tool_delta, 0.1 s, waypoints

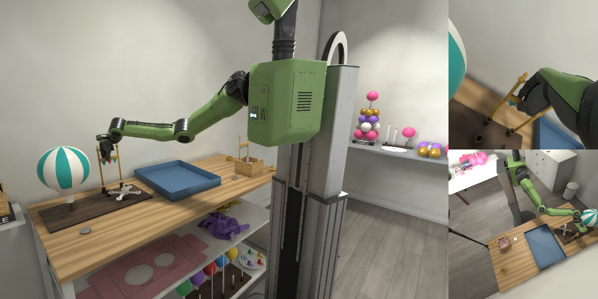R -571 328 1093, -16 97 17, -70 -23 67, 3, tips 15 37 124, 24 55 125, 6 55 125, -10 41 58. Base. Camera 521, 0 25 97, 100 -1 0

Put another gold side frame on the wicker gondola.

R520453457503494492497t502517494i498492497m499492496r500500499 B501500500
